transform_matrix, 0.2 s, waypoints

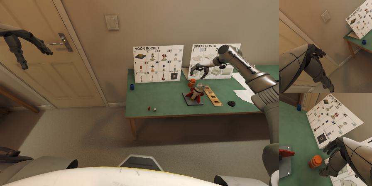R 772 -405 108, -1 0 -100, 61 79 0, 60, tips 12 13 134, 26 89 135, 7 89 135, -11 43 71. L 470 481 383, 0 0 -100, -100 0 0, 104, tips 9 10 133, 25 -112 135, 7 -113 135, -11 -113 131. Base. Camera 133 8 592, 65 6 -76, 9 -100 0
right matrix: -0.795 0.607 -0.007 0.772 0.607 0.795 0.001 -0.405 0.006 -0.003 -1.000 0.108; gripper: 0.060; thumb: 0.012 0.013 0.134; index: 0.026 0.089 0.135; middle: 0.007 0.089 0.135; ring: -0.011 0.043 0.071
left matrix: 0.001 -1.000 -0.002 0.470 -1.000 -0.001 -0.001 0.481 0.001 0.002 -1.000 0.383; gripper: 0.104; thumb: 0.009 0.010 0.133; index: 0.025 -0.112 0.135; middle: 0.007 -0.113 0.135; ring: -0.011 -0.113 0.131
base: 0.000 0.000 0.000

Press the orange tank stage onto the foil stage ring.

right matrix: -0.795 0.607 0.000 0.772 0.607 0.795 -0.005 -0.406 -0.003 -0.004 -1.000 0.105; middle: 0.007 0.090 0.135; ring: -0.011 0.043 0.072
left matrix: 0.001 -1.000 -0.001 0.470 -1.000 -0.001 -0.001 0.481 0.001 0.001 -1.000 0.383
